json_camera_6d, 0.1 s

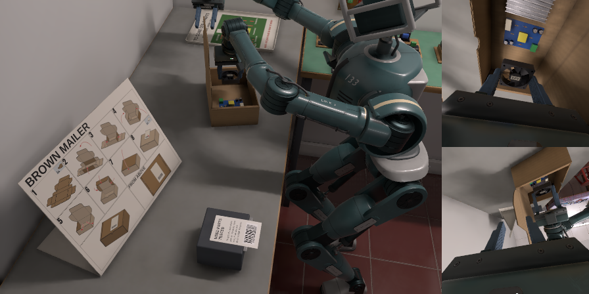R -57 -431 1549, -13 97 -23, 98 10 -15, 44. L 31 -248 1507, -4 52 85, -99 6 -8, 59. Base. Camera 946, 1 -73 -69
{"right": {"position": [-0.057, -0.431, 1.549], "rotation": [0.122, 0.242, 0.963, 0.984, 0.099, -0.150], "gripper": 0.044}, "left": {"position": [0.031, -0.248, 1.507], "rotation": [0.096, 0.851, -0.517, -0.995, 0.062, -0.082], "gripper": 0.059}, "base": [0.000, 0.000, 0.000]}

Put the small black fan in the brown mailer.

{"right": {"position": [-0.057, -0.431, 1.549], "rotation": [0.122, 0.242, 0.962, 0.984, 0.099, -0.150], "gripper": 0.044}, "left": {"position": [0.028, -0.222, 1.548], "rotation": [0.095, 0.854, -0.512, -0.994, 0.059, -0.087], "gripper": 0.052}, "base": [0.000, 0.000, 0.000]}
